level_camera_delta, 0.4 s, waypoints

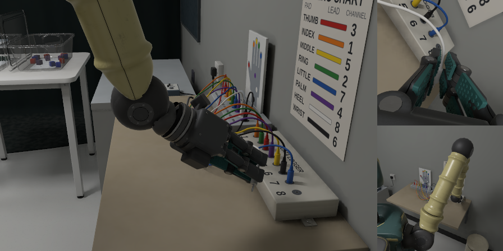R 111 308 559, 79 58 18, 53 -52 -66, 10. Base. Camera 1219, 0 38 92, 100 0 0

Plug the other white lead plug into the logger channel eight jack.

R546490516538517469490 B500500500
